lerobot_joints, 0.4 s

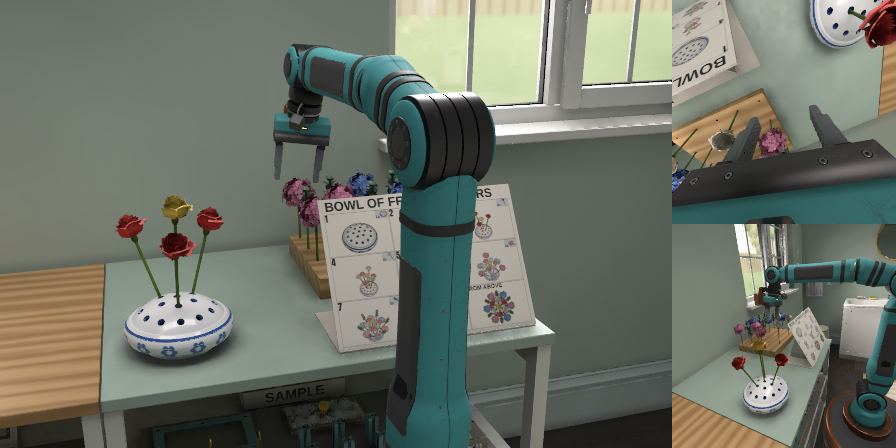R joints -20 -8 97 5 82 13, 580 205 1061, 9 14 -99, -11 99 13, 68. Base. Camera -901 122 1423, 95 0 -30, 0 -100 -1
{"j1.pos": -19.9, "j2.pos": -8.2, "j3.pos": 97.2, "j4.pos": 5.5, "j5.pos": 82.5, "j6.pos": 13.3, "grip.pos": 62, "forward.pos": 0.0, "left.pos": 0.0, "turn_left.pos": 0.0}

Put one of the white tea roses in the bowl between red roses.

{"j1.pos": -10.0, "j2.pos": -7.0, "j3.pos": 97.2, "j4.pos": 1.3, "j5.pos": 78.7, "j6.pos": 3.6, "grip.pos": 62, "forward.pos": 0.1, "left.pos": -0.2, "turn_left.pos": 0.0}
